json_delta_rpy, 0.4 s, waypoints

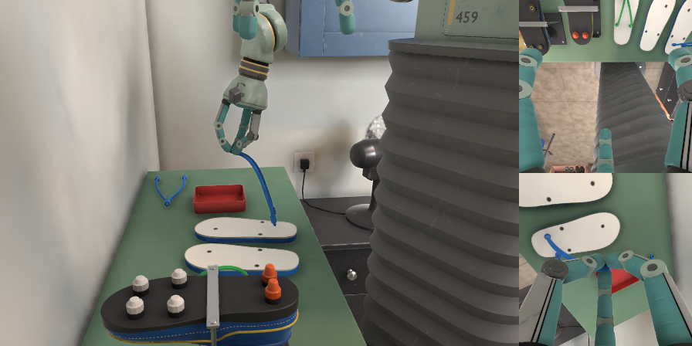R 313 -397 986, 27 -9 -96, 15 -98 13, 8, tips 0 -10 145, 9 4 145, -14 7 147. L 446 -81 1242, 0 0 -100, 0 -100 0, 142, tips 0 82 147, 71 -41 147, -71 -41 147. Base. Camera 774 336 1257, -55 -76 -36, -81 59 0

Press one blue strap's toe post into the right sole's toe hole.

{"right": {"position": {"x": -1.2, "y": -9.7, "z": 3.3}, "rotation": {"roll": 0.0, "pitch": 0.1, "yaw": -1.3}, "grip": 0.00, "thumb": {"thumb_x": -1.0, "thumb_y": 7.0, "thumb_z": -4.0}, "index": {"index_x": -16.0, "index_y": -1.2, "index_z": -8.0}, "middle": {"middle_x": 24.0, "middle_y": -11.0, "middle_z": -16.0}}, "left": {"position": {"x": 0.4, "y": 0.2, "z": -0.1}}, "base": {"forward": 0.0, "left": -0.2, "turn_left": 0.0}}
